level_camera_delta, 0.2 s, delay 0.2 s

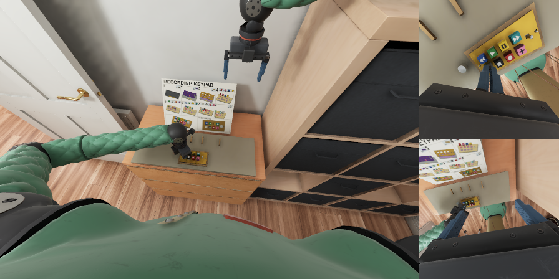R 119 345 496, 0 100 0, 100 0 -10, 110. L -138 742 380, 0 100 0, 60 0 -80, 5. Camera 804, 0 84 54, 100 0 0

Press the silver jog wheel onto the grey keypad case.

R500499499500500500500 L486491509500507500524
